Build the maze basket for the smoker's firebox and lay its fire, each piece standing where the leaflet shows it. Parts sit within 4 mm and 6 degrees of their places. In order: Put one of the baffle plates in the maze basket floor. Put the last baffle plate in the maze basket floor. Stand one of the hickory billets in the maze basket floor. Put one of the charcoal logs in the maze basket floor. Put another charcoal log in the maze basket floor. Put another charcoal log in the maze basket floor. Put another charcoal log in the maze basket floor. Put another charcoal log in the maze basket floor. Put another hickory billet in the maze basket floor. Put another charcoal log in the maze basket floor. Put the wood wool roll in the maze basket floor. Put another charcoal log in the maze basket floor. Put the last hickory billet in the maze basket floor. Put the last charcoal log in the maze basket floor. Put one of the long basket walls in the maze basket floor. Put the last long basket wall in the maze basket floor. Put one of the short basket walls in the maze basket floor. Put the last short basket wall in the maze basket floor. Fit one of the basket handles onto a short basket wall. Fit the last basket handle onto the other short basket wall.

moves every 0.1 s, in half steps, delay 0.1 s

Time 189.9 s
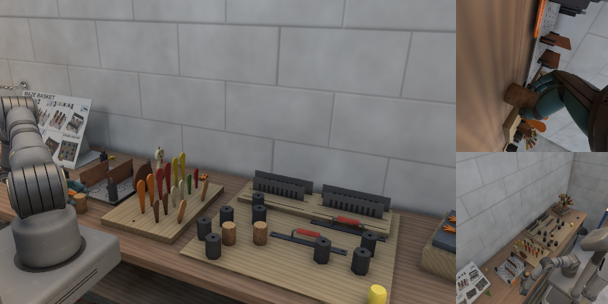C522 R378655522576553462544500590036t511514605i518562606m503562606e368569478

Rt500499500i500501500
Rt500499500i500502500m500502500
Rt500498500i500503500m500503500
Rt501495500i500506500m500507500
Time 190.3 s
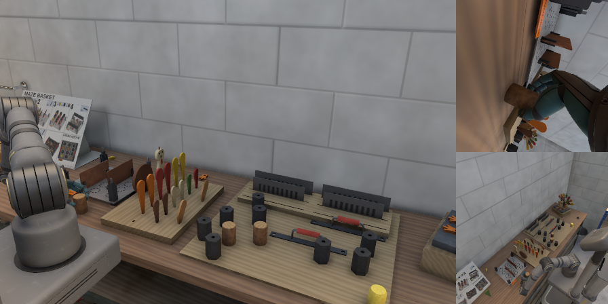C522 R378656522576553462544500590040t511512605i518564606m503564606e368569478

Rt501492500i500509500m500509500
Rt501494500
Rt501497500
R501494502t501500500i500500499m500500499
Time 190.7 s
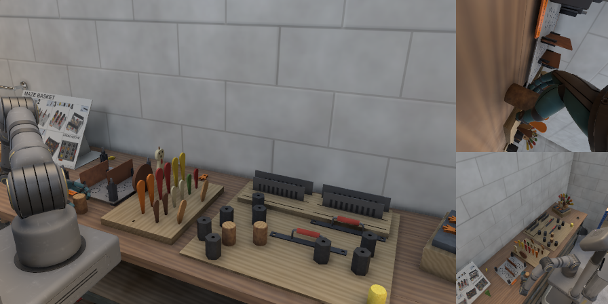C522 R378656522576553462544500590055t512505605i518573606m503573606e368569478

R495478503i500499500
R490460506502502503500t500501500i500499500
R490450506509504513500
R493452504517508527500
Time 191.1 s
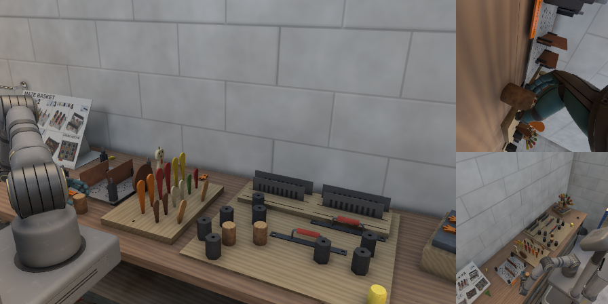C522 R376651523575554462545500589054t513506605i518572606m503572605e368566477

R501458502524510537500
R506464498528512544500
R510468496529512546500
R511472495532512546500
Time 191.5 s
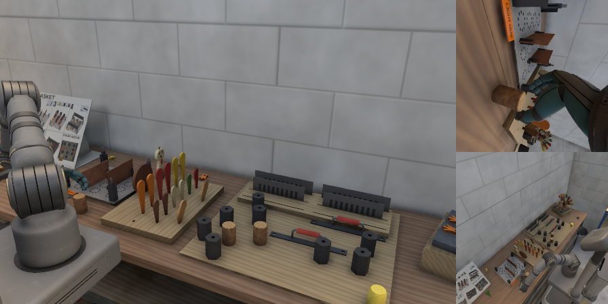C522 R376646523560573467549498587053t513506605i518572606m503572605e374555473

R513474494532514546500
R513478494530514547500
R513480494529514546500
R513480494529512546500
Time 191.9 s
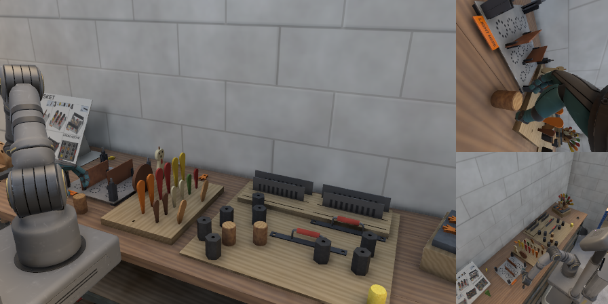C522 R377644523541588476555497583053t513506605i518572606m503572605e379547468

R513482494529512546500
R515484493530512547500
R515492493530514547500
R513500494528512544500
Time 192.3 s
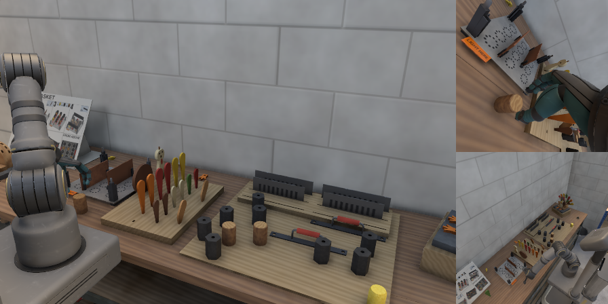C522 R378642522515598491562498579053t513506605i518572606m503572605e387538459

R508504495520510532500
hold
R504502500505502508500
hold
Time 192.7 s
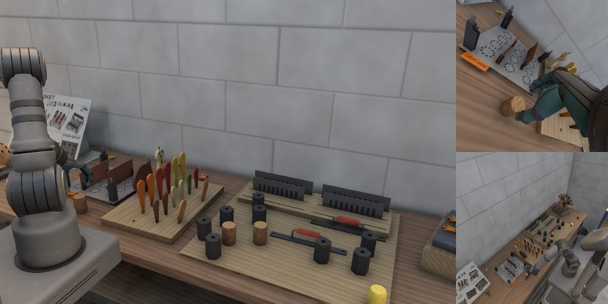C522 R378642522501600499565500576053t513506605i518572606m503572605e388536456

R503500501501500502500
hold
hold
R503512501
R503526501
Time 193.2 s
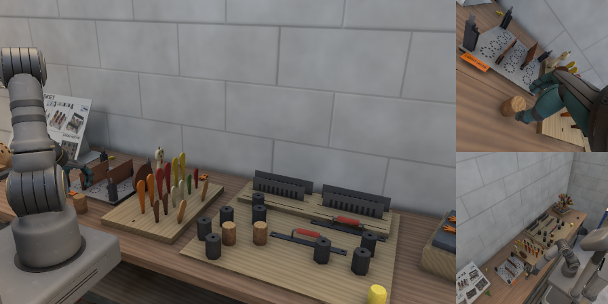C522 R378642522500600500565500576053t513506605i518572606m503572605e389536455

R503538501e495516529
R503544501t500502500i500498500m500497501
R503540501t500504500i500496500m500495501
R503532501t500504500i500496500m500495500
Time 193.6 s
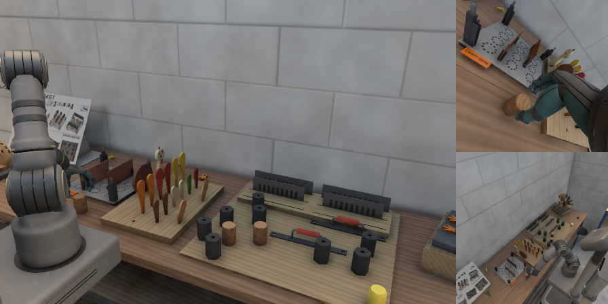C522 R378649522500600500565500576050t513508605i518570606m503570606e388539460

R502520499t500504500i500495500m500495500
Rt500504500i500495500m500494500
Rt500504500i500495500m500495500
Rt500504500i500495500m500494500
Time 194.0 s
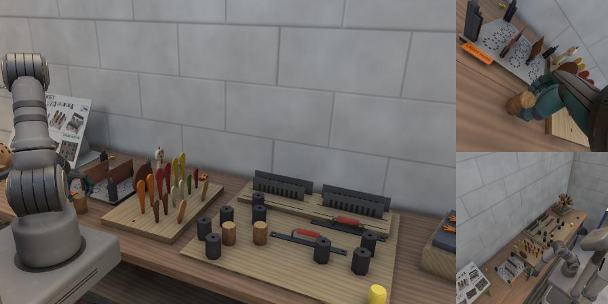C522 R378651522500600500565500576039t513512605i518565606m503563606e387540462

Rt500504500i500494500m500494500
Rt500499500i500494500m500499500
R501496502t500501500i500499500m500499500
R501478502t500507499i500497499m500498499
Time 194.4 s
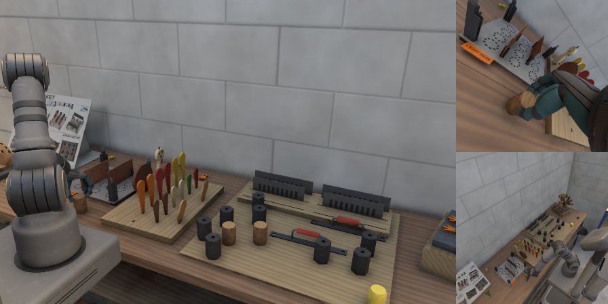C522 R378651522500600500565500576037t513511605i518560606m503561606e387540462

R501452502t501513498i500495498m500496498
R503416501t501511499i500495499
R506390501500498500500i500494499m500496499
R513372513500494500500
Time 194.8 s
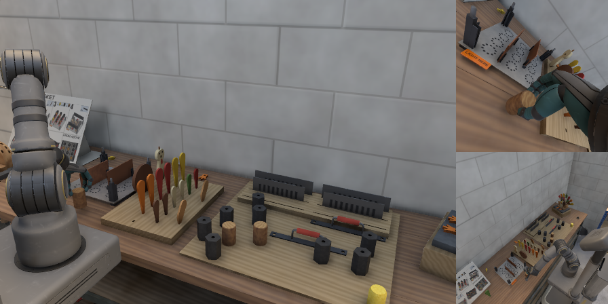C522 R378644522500600500565500576035t513514605i518561605m503560605e388538458

R527368530500490500500t500510498m501495499
R550392560500488500500t500512498i499493499
R570426588499486498500t500513498i499492499
R582468602499486498500t501514498
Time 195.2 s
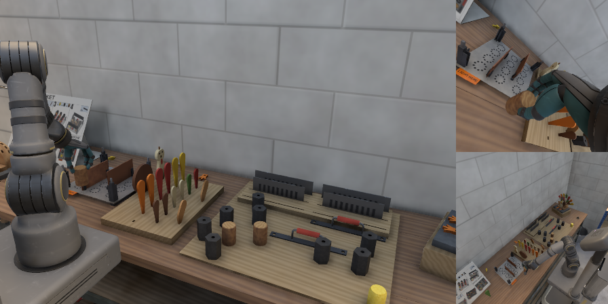C522 R384624529500600500561500580034t513514605i518560606m504560605e394532447

R583500604499486498500m500494499
R569526582499488498500i500492498
R551542558500490500500
R530538533
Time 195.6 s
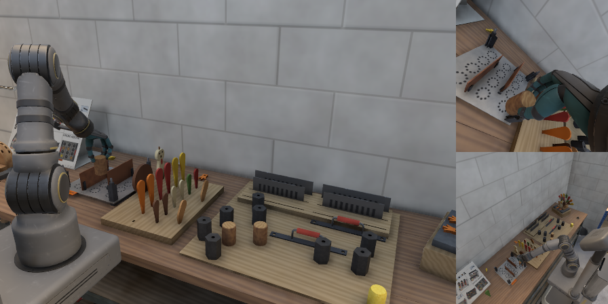C522 R394626543501600498555501583034t513514605i518560606m503560606e397535456

hold
hold
R503504501t501509499i499495499m500496499
hold
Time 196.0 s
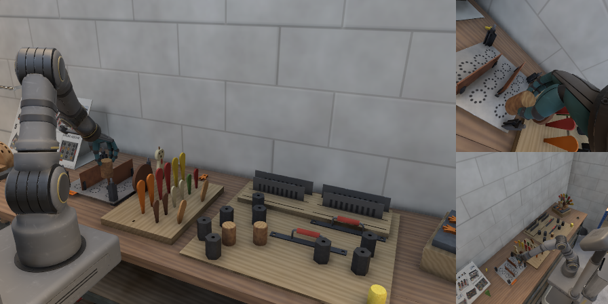C522 R396629545501600499554500584034t513514605i518560605m503560606e397537459

Rt501510499
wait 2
R504510500499500498500
R506522501
R506540501
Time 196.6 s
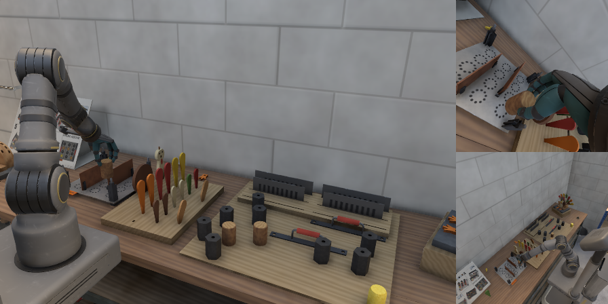C522 R396630545501600499554500584034t513513605i518560605m503560606e397537459

R503554501499500498500
R502564499
R502568499
R502562499
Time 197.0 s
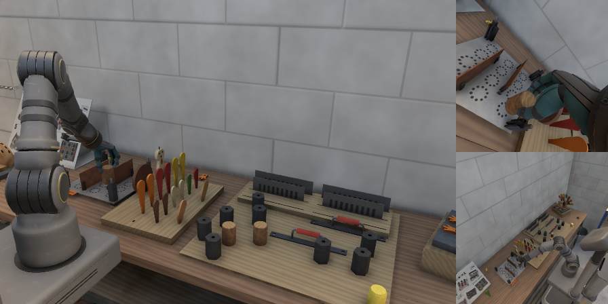C522 R397637545502600498554500584034t513513605i518560605m503560606e396539463

R503554501
R503540501
R503530501t500508499i500496499m500497499
Rt500503500i500499500m500499500
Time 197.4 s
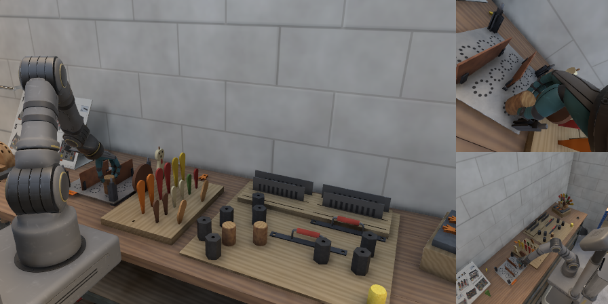C522 R397646545502600498554500584034t513513605i518560605m503560606e393543468

Rt500499500i500501500m500501500
Rt500499500i500501500m500501500
Rt500498500i500502500m500502500
Rt500498500i500502500m500503500
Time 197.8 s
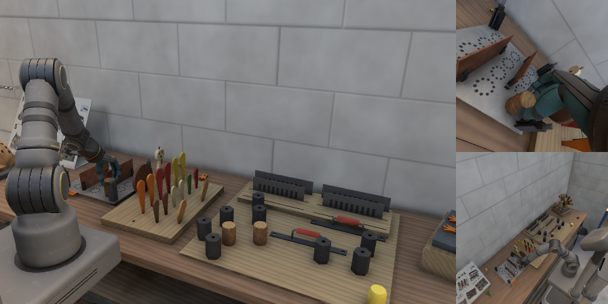C522 R397648545502600498554500584038t513512605i518562606m503562606e393544468

Rt500495500i500506500m500506500
Rt500498500
R502498499t500501500
Rm500501499
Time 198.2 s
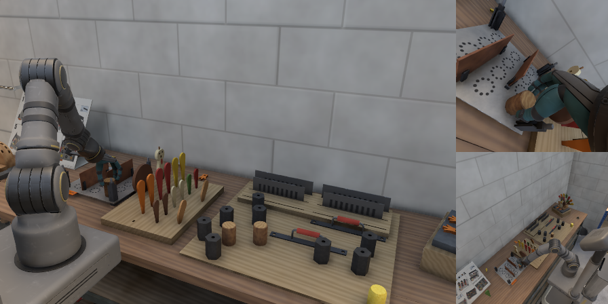C522 R397648545502600498554500584045t513510605i518568606m503567606e393544468

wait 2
R502478499
R502452499t499497500i500503500m501503500
R503416501500508500500
R506390501500518500500m500503500
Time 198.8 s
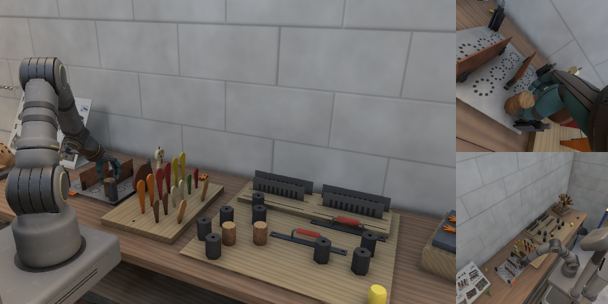C522 R397644545502600498554500584047t513510605i518569606m503569605e394541466

R520374506500528500500
R540374510500534500500
R577402517501538502500
R612438519501540502500
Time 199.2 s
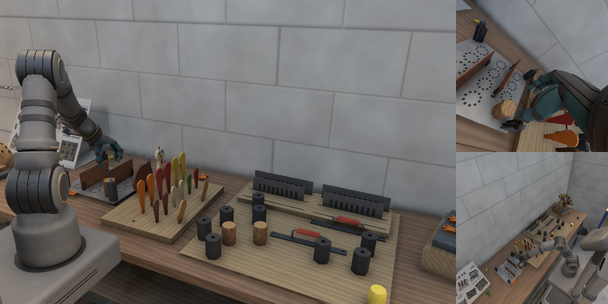C522 R400626546502600499565499576050t512508605i518571606m503571605e397537459

R636472506500542500500
R651490487500542500500
R652496467500542500500
R653498454500542500500
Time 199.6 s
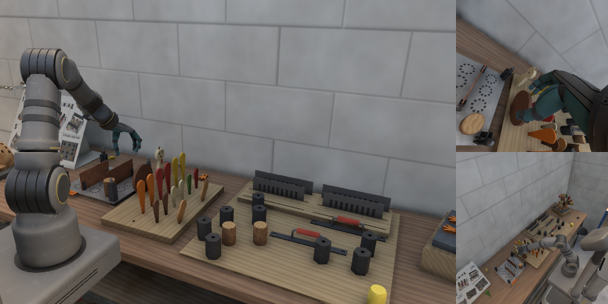C522 R416621547501600498578500562050t512508605i518571606m503571605e400537460

R651498444500540500500
R648500439500540500500
R648500434500540500500
R648500434502542499500
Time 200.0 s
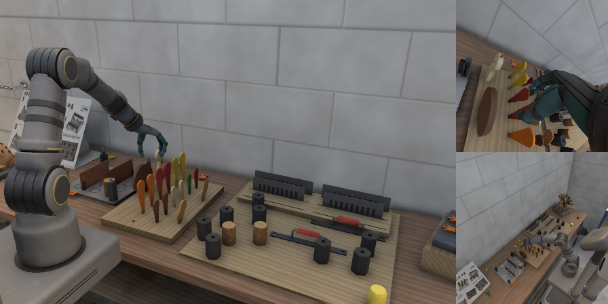C522 R442621538501600498591500542050t512508605i518571606m503571605e405536458

R648500434502542499500
R646500435502542499500
R645500434500542500500
R645500434500542500500
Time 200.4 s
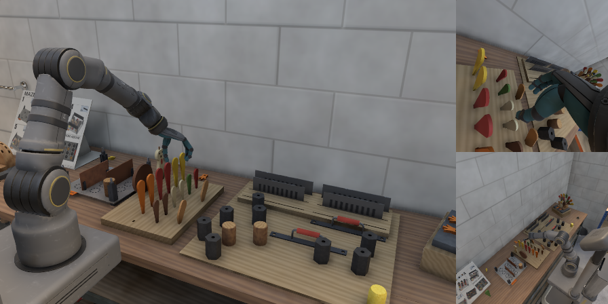C522 R461621530501600499597500524050t512508605i518571606m503571605e409537458

R647500432500540500500
R647500432500540500500
R647500432502540499500e559528514
R645500434502542499500e565534516
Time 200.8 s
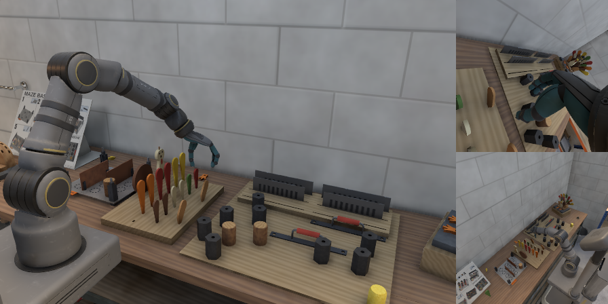C522 R486621518500600499600500500051t512508605i518571606m503571605e418541460

R645502434502542499500
R645508434500542500500
R643520435500540500500
R636536437500540500500
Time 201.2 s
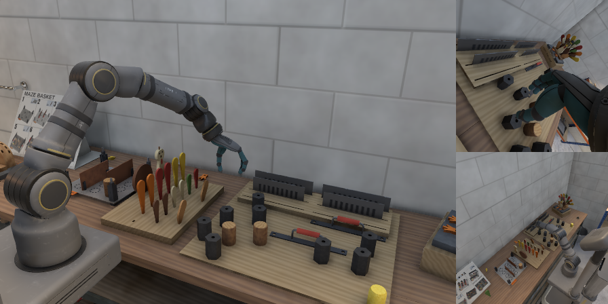C522 R505621510499600499598500481051t512508605i518571606m503571605e426545462

R608562450501540497500
R577586465501540497500
R542594480501538497500
R518588491502534499500
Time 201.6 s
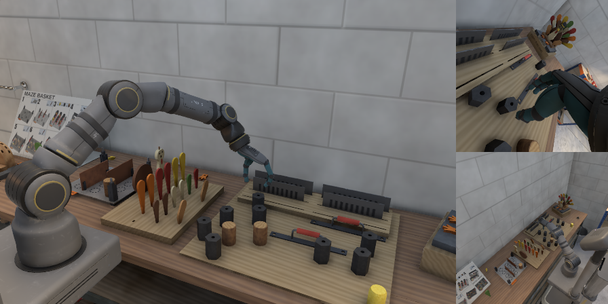C522 R524630501499600499591500458051t512508605i518571606m503571605e439561468

R507560496
R502534499
hold
hold
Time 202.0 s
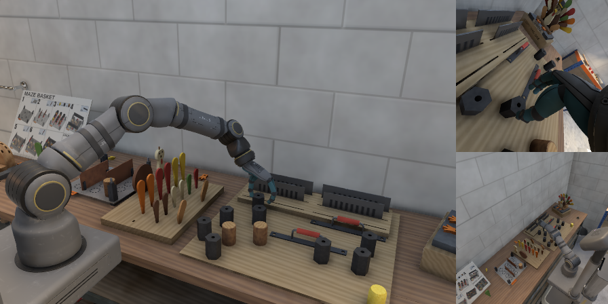C522 R525640500500600500585500447051t512508605i518571606m503571605e441566470

hold
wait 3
R497500499
hold
hold
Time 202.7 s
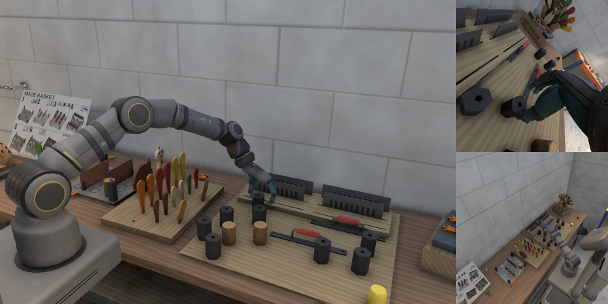C522 R525640500500600500585500447051t512508605i518571606m503571605e441566470

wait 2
R500510500499502498500
R499524498
R499536498
R501542497500502500500t500501500i500498500m500497500
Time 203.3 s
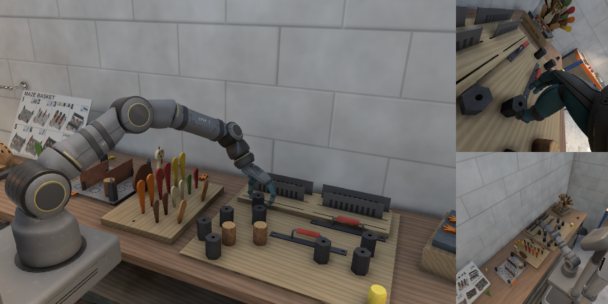C522 R525641500500600500585500447051t512508605i518571606m503571605e441567470

R502540499t500504500i500496500m500495500
R500532500i500496500
R500520500t500504500i500495500m500495500
Rt500504500i500495500m500495500
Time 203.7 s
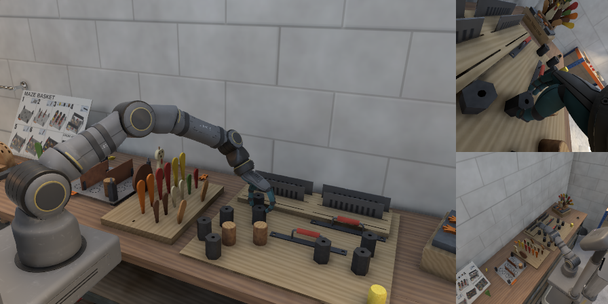C522 R525647500500600500584500446044t513510605i518568606m503567605e442570471

Rt500504500i500495500m500495500
Rt500504500i500494500m500495500
Rt500500499i500494500m501500500
Rt500502500i500498500m500499500
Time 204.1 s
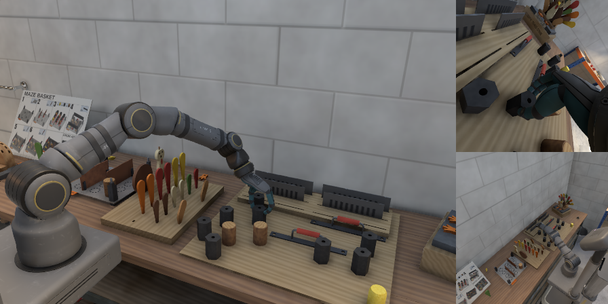C522 R525649500500600500584500446036t513513605i518562606m503562605e442570471

R500496500t501508499i500497499m500498499
R500478500t501514498i499494498m500496499
R500454500t501514497i499493498
R500420500500498500500t501514497i499491498m500495499
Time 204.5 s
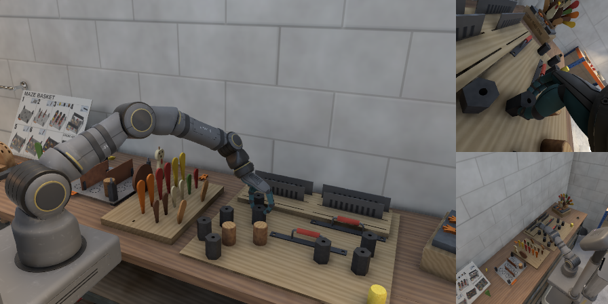C522 R525648500500600500584500446034t513515605i518561605m503561605e441569471

R500392500500496500500
R500368500500490500500
R500354500500484500500t500513498
R500346500498480501500
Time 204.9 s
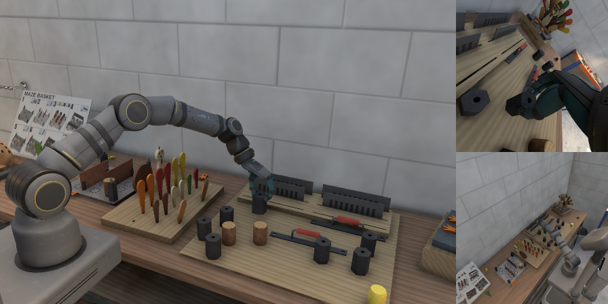C522 R525632500500600500586500448034t513515604i517561605m503561605e439561468

R496346500498476501500
R479350508498474501500
R459362517500474500500
R424392534500474500500e446434468
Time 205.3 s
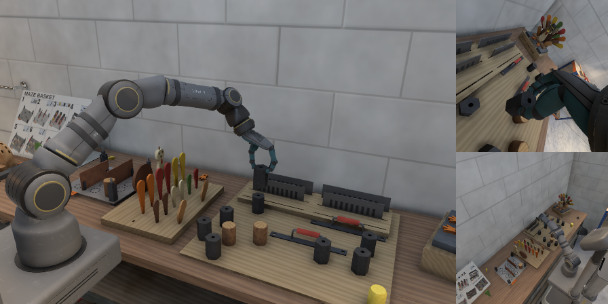C522 R525612500500600500591500458034t512515604i517561605m503561605e436554464

R397424547500474500500e435434468
R373458557498474501500
R363480561498474501500
R358494564498474501500
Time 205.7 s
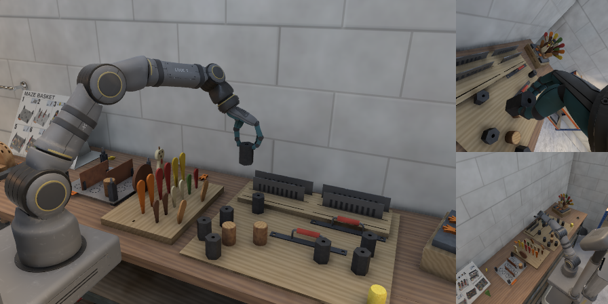C522 R509597508500600500596500472034t512515604i517561605m503561605e424542459

R357498563500474500500
R357500563500474500500
R357500563500474500500
R357500563498474501500
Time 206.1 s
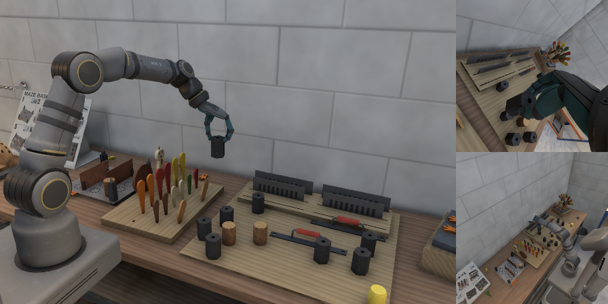C522 R487597517501600499599499486034t512515604i517561605m503561605e415537455

R358500564498474501500
R358500564498472501500
R358500564499472503500
R358500564499474503500
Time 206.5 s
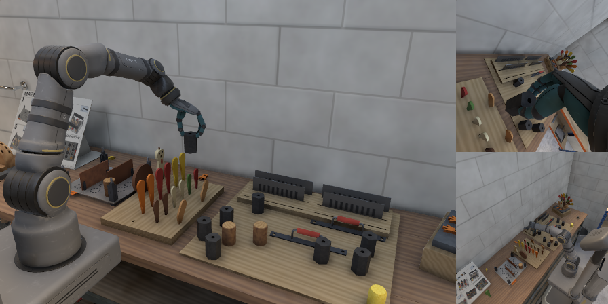C522 R466597527501600499600499500034t512515604i517561605m503561605e408535454

R358500564499474503500
R358500564500474500500
R357500563500474500500
R357500563500474500500
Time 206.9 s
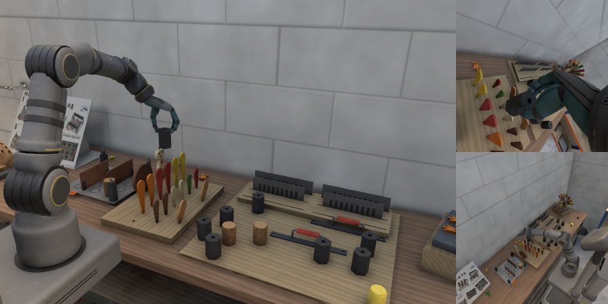C522 R444597537501600499599499513034t512515604i517561605m503561605e404535456

R357500563498474501500
R358500564498474501500
R360506563500474500500
R365522560501472502500
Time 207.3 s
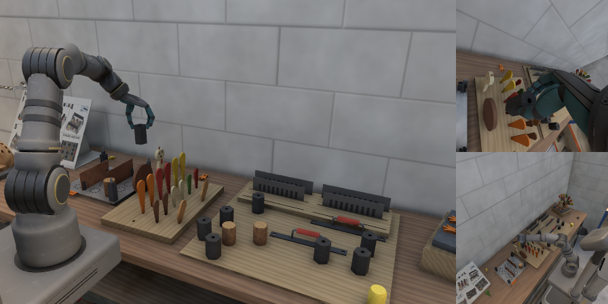C522 R423597547501600498596499527034t512515604i517561605m503561605e399538461

R375544556501472502500
R405580541501472502500
R437610528501474502500
R468628513500474500500
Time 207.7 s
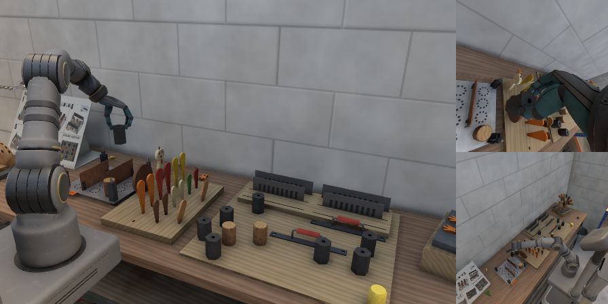C522 R404605555501600498592500540034t512515604i517561605m503561605e395543467

R489628505500474500500e503520524
R497614499500478500500
R502594499501482502500
R503562498
